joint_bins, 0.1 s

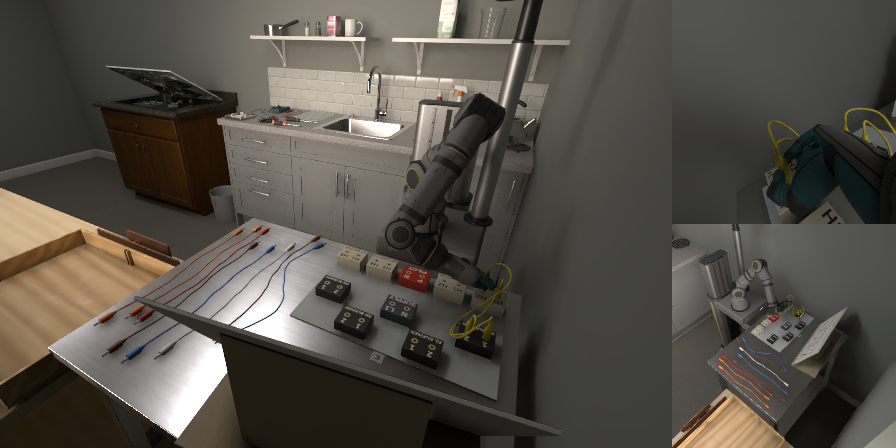R joints -52 35 -52 124 93 92 -75, 343 220 169, -62 61 -49, 70 71 -1, 2, tips 15 28 91, 15 48 91, 6 38 52. Torso joints 548. Base. Camera 1004 188 621, -78 -40 -49, -47 88 1

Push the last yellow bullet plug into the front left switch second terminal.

128 128 128 128 128 128 128 0 128 128 128 128 128 128 128 128 128 128 128 128 128
